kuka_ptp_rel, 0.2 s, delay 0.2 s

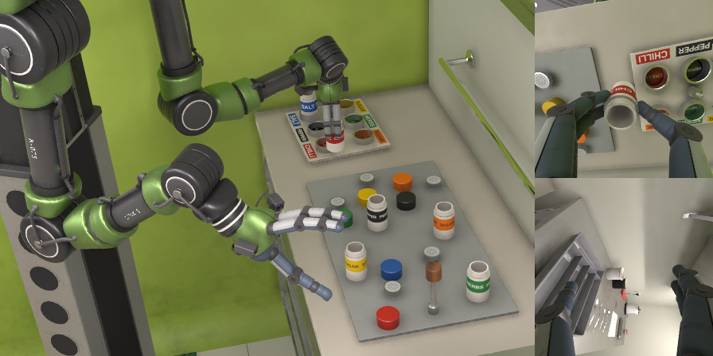R joints 9 -15 142 4 -88 -4, 532 -257 405, 98 -6 -20, 20 -2 98, 126, tips 0 -75 146, 12 74 147, -12 74 147. L joints 47 -6 102 -33 -75 -120, 313 550 111, 1 -2 -100, -24 97 -2, 33, tips 0 24 143, 12 -26 146, -12 -27 146. Torso joints 753. Base. Camera 836 -1209 1246, -31 76 -57, 95 31 -10

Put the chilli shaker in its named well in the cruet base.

R: PTP_REL {A1 0.06, A2 0.01, A3 -0.02, A4 0.05, A5 0.00, A6 -0.04}
L: PTP_REL {A1 1.50, A2 1.10, A3 -1.87, A4 -0.08, A5 1.06, A6 0.09}
L: GRIP(18.3)
